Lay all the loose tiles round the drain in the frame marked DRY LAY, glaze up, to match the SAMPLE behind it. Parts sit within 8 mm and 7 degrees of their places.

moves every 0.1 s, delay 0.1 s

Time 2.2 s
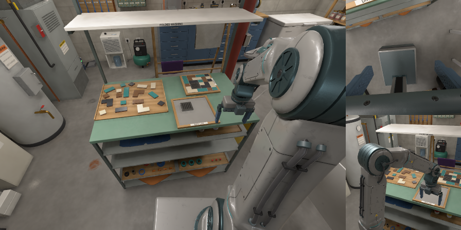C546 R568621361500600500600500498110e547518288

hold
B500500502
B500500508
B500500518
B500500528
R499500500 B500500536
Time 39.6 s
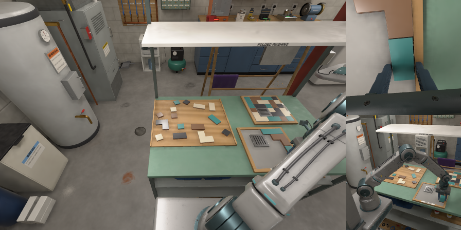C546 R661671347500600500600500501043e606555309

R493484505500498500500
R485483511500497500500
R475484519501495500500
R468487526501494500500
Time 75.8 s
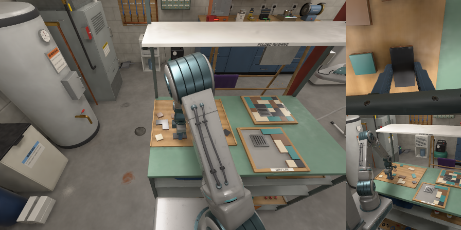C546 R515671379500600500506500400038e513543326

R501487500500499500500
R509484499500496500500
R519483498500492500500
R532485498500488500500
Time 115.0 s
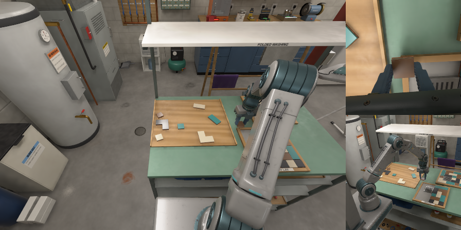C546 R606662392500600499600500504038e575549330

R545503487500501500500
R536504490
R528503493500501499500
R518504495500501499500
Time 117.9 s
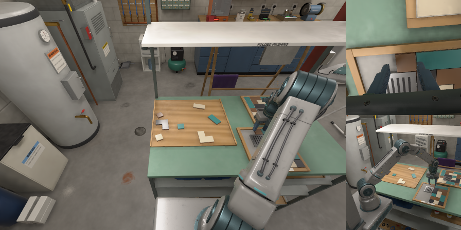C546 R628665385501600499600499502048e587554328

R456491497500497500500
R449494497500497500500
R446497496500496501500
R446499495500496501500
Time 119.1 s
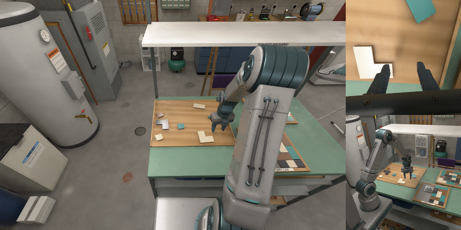C546 R565661381501600500598499518048e555536324

R445500496500496500500
R445500496500496500500
R446500495500496500500
R446500496500496500500
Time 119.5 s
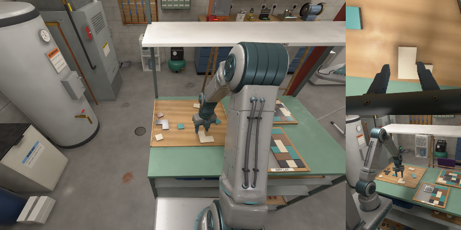C546 R542661379501600500597499522048e544535323

R446500496500497501500
R446500496500497501500
R445500495500496500500
R445500495500496500500
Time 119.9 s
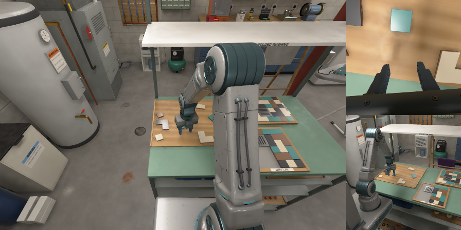C546 R519661378500600500596500527048e533535323

R448501496500496500500
R453502496500497500500
R460503497500497501500
R468504497500497501500
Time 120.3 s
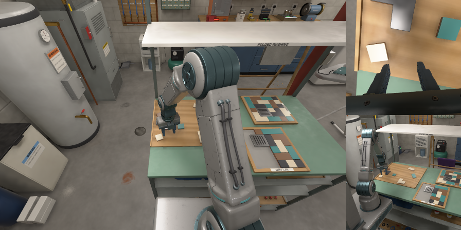C546 R497662376501600500595499532048e522537323

R478504499500497500500
R486504499
R492503499
hold
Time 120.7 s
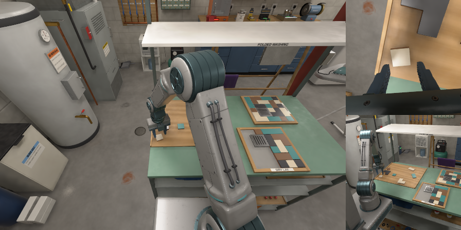C546 R487663375501600500593499536048e516540324

hold
hold
R501508500
R501515500500499500500
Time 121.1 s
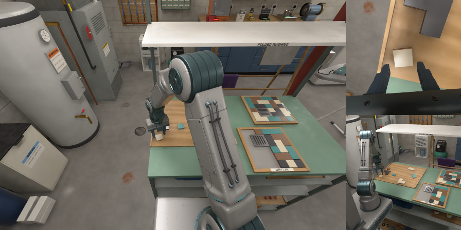C546 R486664375501600500593499536048e516540324

R501517500
R500514501
R500509500
R500505500
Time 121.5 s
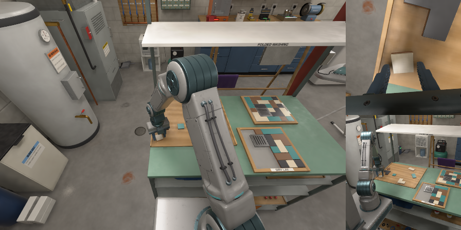C546 R486670375501600500593499537048e514543327

R500502500
hold
hold
R500500500500500500460
R500500500500500500460
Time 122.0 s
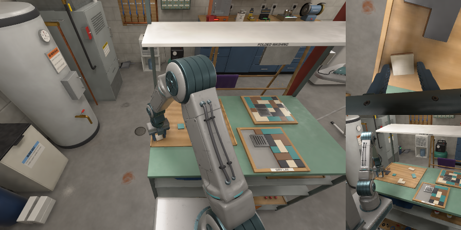C546 R486671375501600500593499537048e514544328

R501500500500500500462
hold
R500498500
R500493500
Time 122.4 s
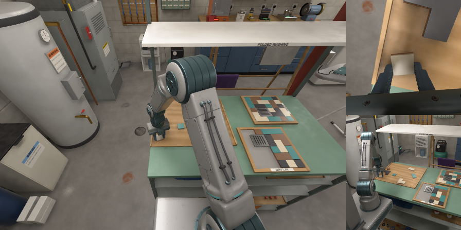C546 R486671375501600500593499537038e514544328

R501487500
R509484498
R519483497500501500500
R531485496500503500500
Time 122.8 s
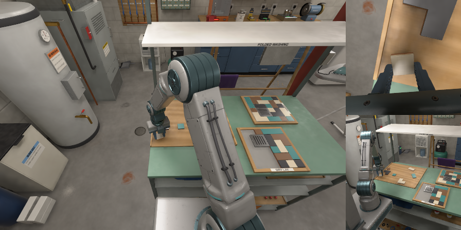C546 R488667375501600500593499537038e516541326

R540488494499504500500
R548492493499504500500
R553495493500503500500
R555498492500503500500
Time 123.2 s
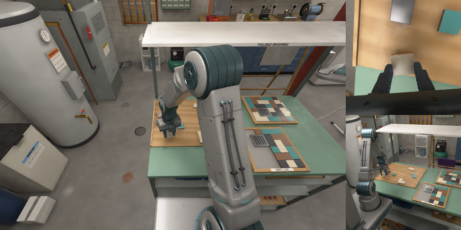C546 R503662373501600500595499532038e525535322

R555499492500504500500
R554500492500504500500
R554500492500504500500
R555500492500504500500
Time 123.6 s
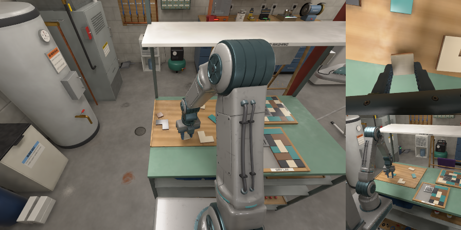C546 R526661369500600500596500527038e537532318

R555499493500504499500
R555499492500503499500
R554500492500503500500
R555500492500504500500
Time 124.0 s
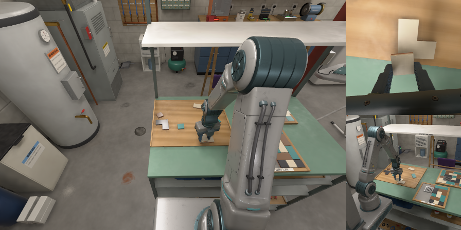C546 R549661366500600500597500522038e548530316

R555500492500504500500
R554500492500504500500
R555500492500504499500
R555500492500503499500
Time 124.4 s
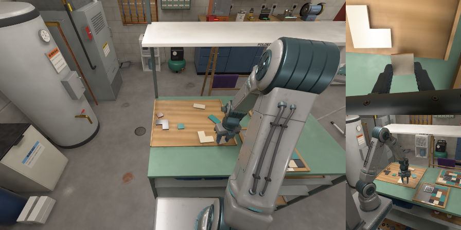C546 R572661362500600500599500517038e559530314

R554500492499503500500
R555500493500504500500
R555500492500504500500
R554500492500504499500
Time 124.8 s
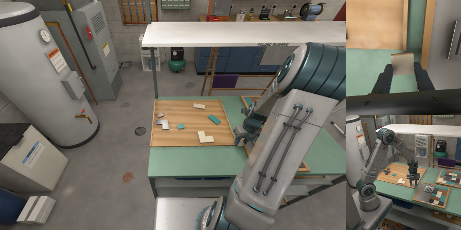C546 R595661358500600499599500512038e570532312

R553500492500504499500
R550502493500504500500
R545503493500503500500
R536504495500503500500
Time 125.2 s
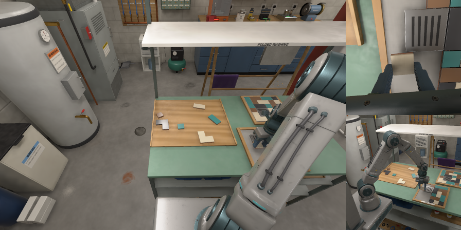C546 R617662355500600499600500506038e581536311

R527504496500503499500
R518504498500502499500
R511503499
R505501499
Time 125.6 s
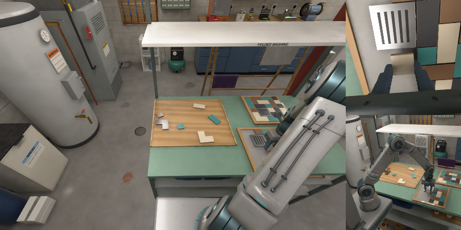C546 R630663353500600499600500502038e587540311

hold
R500500500
hold
R500501500
R499506500
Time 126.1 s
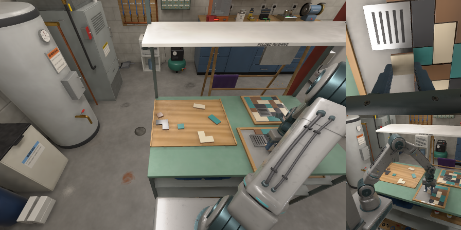C546 R631664353500600499600500502038e588541311

R499511500
R500512501
R500509500
R500507500
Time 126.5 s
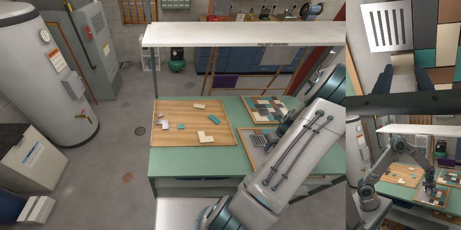C546 R631667353500600499600500502038e589543313

R500506500
R501504501
hold
R501500501
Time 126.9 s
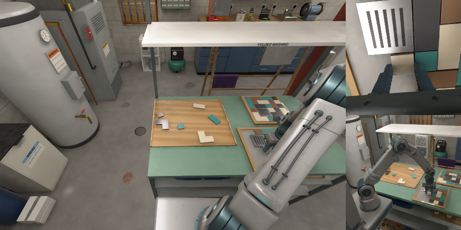C546 R631670353500600499600500502038e590544314

hold
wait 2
R500500500500500500510
R500500500500500500506
hold
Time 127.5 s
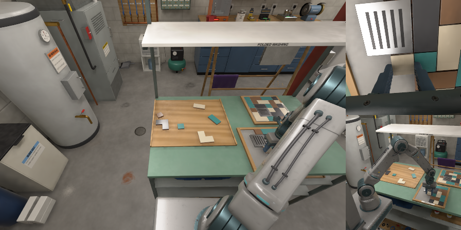C546 R631670353500600499600500502047e591544314

hold
R500497500
R500491500
R495486501500499500540
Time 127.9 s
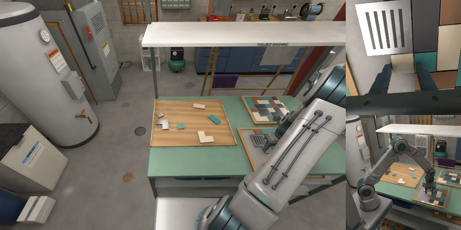C546 R631670353500600499600500502044e591544314

R487485504500495500540
R476486508500491500530
R466488511500487500500
R457492514500484500500
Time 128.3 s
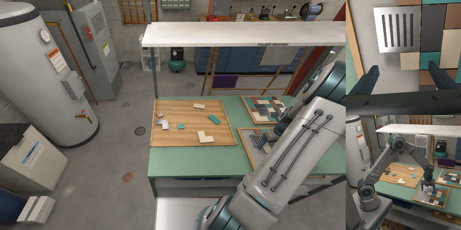C546 R626664355500600499600500509088e586540312

R451495516500484500500
R448497517500484500500
R447499517500484501500
R447499517500484501500
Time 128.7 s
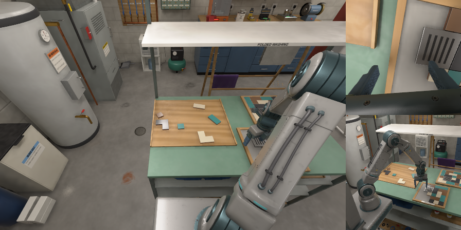C546 R607661362501600500595499532088e577536313

R447500518500484500500
R447500517500483500500
R447500518500483500500
R448500517500484500500
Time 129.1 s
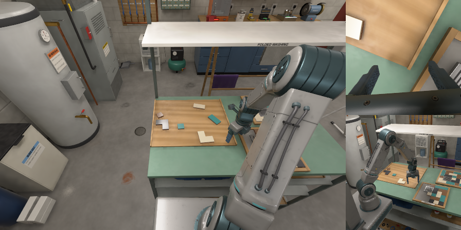C546 R585661369501600500585500553088e568534316

R447500517500484500500
R447500518500484501500
R447500518500484501500
R448500517500484500500
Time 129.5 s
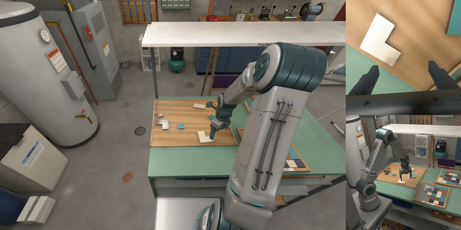C546 R562661377501600500570500572088e560535321

R447499517500484500500
R447499517500484500500
R448500517500484500500
R448500517500483500500
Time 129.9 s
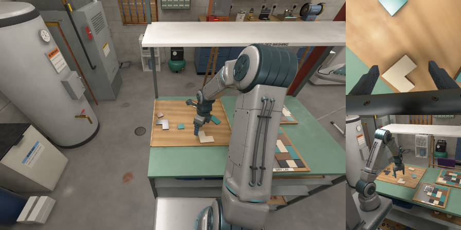C546 R540661384501600499551500586088e551538326

R448500517500483500500
R447500517500484501500
R447500517501484501500
R450501517501484500500
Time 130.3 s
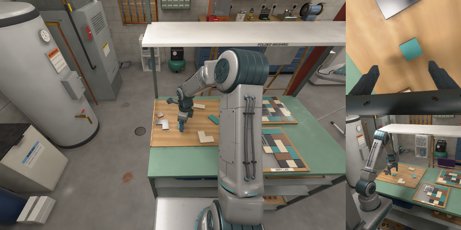C546 R518661392501600499528500596088e542543333

R454502515500484500500
R461504513500485500500
R470504510500486500500
R479504507500489501500
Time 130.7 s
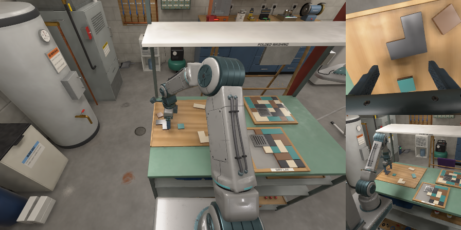C546 R499662398501600500506500600088e534550339

R486504505501493501500
R493503503501496500500
hold
hold
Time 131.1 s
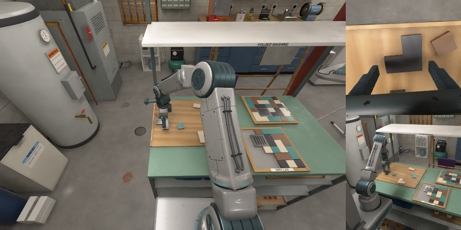C546 R492664401501600500494500600088e531554341

hold
hold
R500508500
R500516500
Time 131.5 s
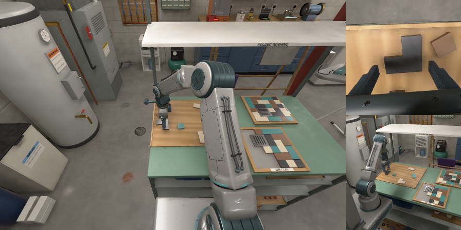C546 R492664401501600500493500600088e531554342

R501518499
R500513499
R500508499
R500505500
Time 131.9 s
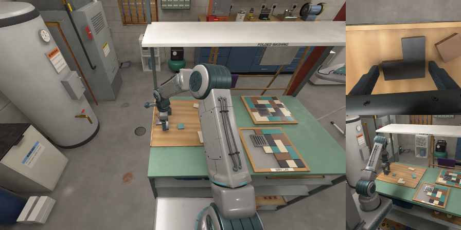C546 R492670401501600500493500600088e530557344

R500502501
hold
hold
R500500500500500500460
R500500500500500500460
